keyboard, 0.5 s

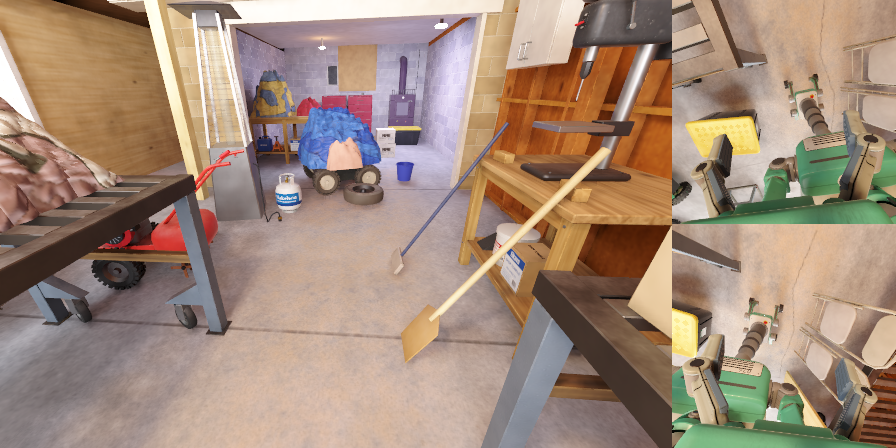R -377 -114 -1151, 0 100 0, 99 0 -13, 116. L -741 -126 -1100, 0 100 0, 99 0 -13, 116. Base. Camera 1344, -1 43 90, 100 2 0

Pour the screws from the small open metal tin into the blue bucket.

R> d1 L> d1 B 158 -20 -0.1
